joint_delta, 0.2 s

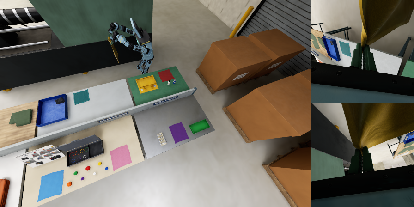R joints 121 23 -70 66 -110 94 -131, 632 -184 569, 62 0 -79, 14 98 11, 4. L joints 127 8 -80 56 -104 90 -58, 631 65 567, 61 -1 -79, -76 26 -59, 5. Torso joints 502. Base. Camera 597 2017 1829, -21 -39 -90, -93 36 6

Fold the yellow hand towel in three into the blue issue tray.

R500500500500500500500502 L500501500501500500501501 B565499500
